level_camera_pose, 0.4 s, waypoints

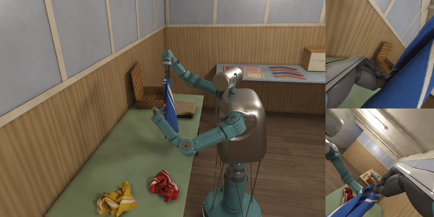R 19 517 1591, -5 84 -54, -7 -55 -83, 0, tips 10 46 123, 20 38 120, 5 57 128. L -18 753 1580, 60 26 76, 79 0 -62, 0, tips 16 -36 125, 21 -49 125, 4 -45 124. Base. Camera 1040, -1 43 90, 100 3 0
R505629648495584446493445417000t500500500i500500500m500500500 L496688645560526576579500438000t500500500i500500500m500500500 B500500500

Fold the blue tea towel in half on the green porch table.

Rt511534479i499488492m500479489 L495688645t504458478i496527485m501511493
